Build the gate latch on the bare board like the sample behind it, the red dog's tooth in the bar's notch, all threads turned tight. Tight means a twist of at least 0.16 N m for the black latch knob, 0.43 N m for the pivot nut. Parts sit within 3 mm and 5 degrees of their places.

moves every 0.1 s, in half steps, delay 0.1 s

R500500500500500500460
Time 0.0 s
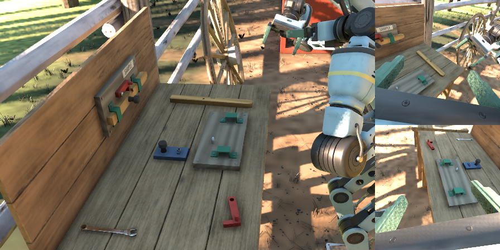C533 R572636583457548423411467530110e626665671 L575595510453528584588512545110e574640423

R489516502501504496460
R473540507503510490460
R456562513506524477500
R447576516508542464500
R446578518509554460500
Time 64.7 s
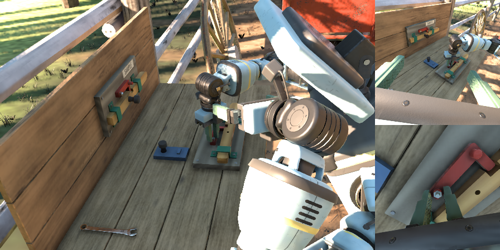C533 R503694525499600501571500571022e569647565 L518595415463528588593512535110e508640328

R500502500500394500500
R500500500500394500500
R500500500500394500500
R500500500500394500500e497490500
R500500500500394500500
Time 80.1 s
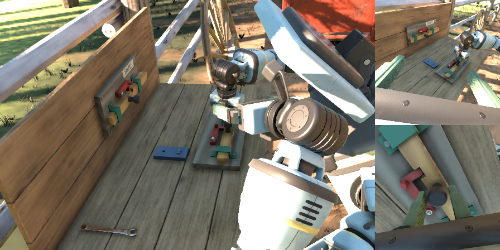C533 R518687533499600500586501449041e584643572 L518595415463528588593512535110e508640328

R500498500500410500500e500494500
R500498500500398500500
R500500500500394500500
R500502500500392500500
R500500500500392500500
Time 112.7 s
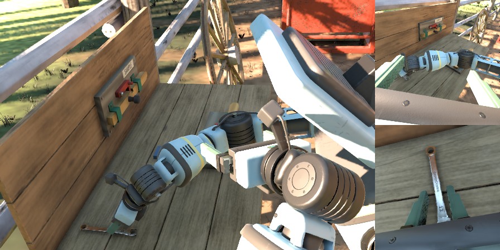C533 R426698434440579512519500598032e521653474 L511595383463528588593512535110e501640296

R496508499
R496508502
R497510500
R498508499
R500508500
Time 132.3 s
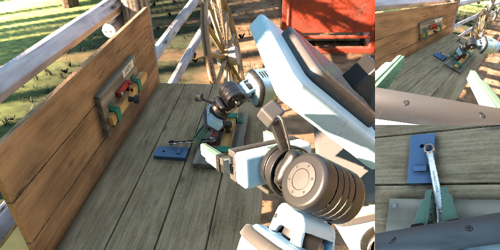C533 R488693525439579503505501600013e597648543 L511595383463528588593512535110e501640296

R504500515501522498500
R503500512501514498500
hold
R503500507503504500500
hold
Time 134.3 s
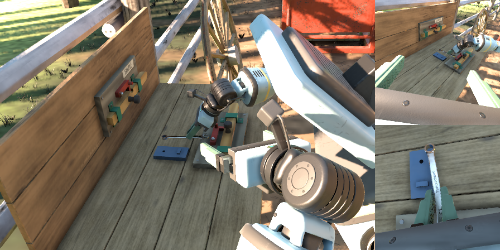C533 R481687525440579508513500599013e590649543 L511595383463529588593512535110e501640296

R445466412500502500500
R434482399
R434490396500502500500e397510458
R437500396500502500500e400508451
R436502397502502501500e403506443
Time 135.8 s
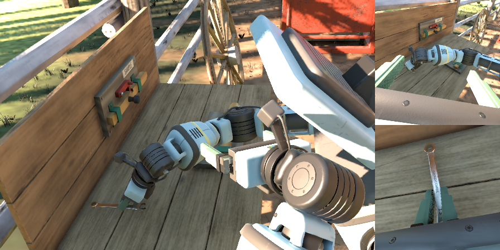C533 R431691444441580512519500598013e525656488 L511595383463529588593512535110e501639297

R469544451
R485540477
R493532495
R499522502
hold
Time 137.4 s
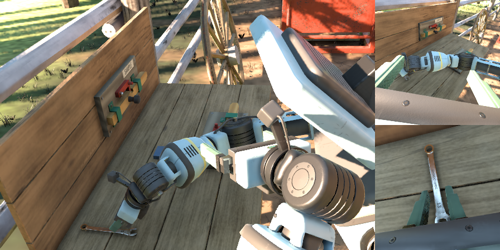C533 R431694436440579511518500598028e524657483 L511595383463528588593512535110e501640297

R588458553500488500500e541490608
R590464557500488500500
R591468558500488500500
R593474559500488500500
R593474559500490500500
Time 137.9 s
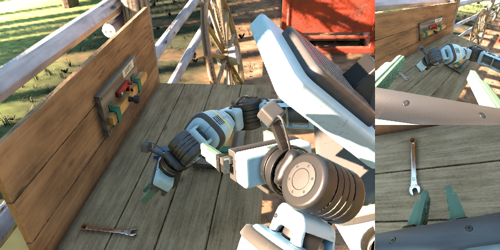C533 R452684449438578505509500600028e534656506 L511595383463528588593512535110e501640296

R592474561500490500500
R592474561500490500500
R589474558500492500500
R584474555500494500500
R572478547500496500500e573476550
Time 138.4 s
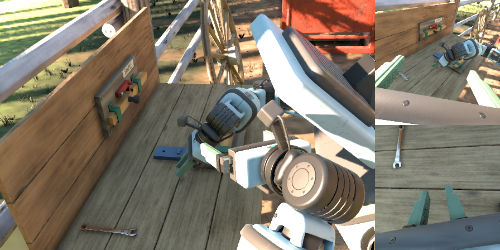C533 R477676465436577500500500600028e554654527 L511595383463528589593512535110e501640296

R554484534
R532488520501498498500
R513494509
hold
hold
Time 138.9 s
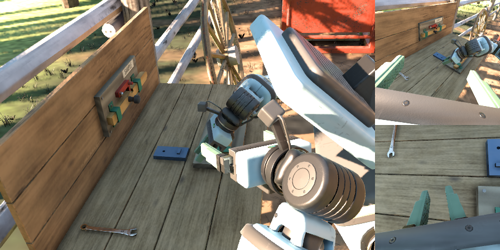C533 R490672473436577499497500600028e567650536 L511595383463528588593512535110e501640297

hold
hold
hold
hold
hold
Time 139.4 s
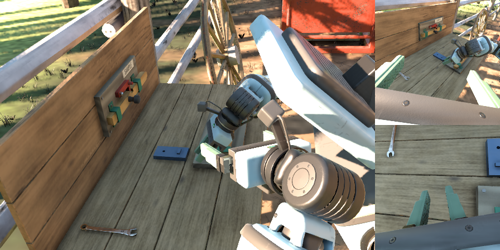C533 R490672473437577499497500600028e567650536 L511595383463528588593512535110e501640297

hold
hold
hold
hold
hold
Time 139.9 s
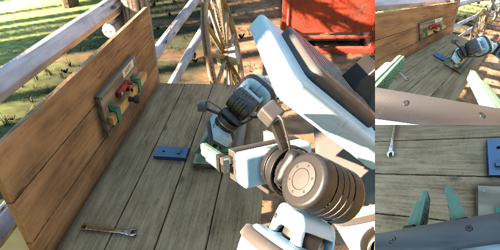C533 R490672473437577499497500600028e567650536 L511595383463528588593512535110e501640297

done
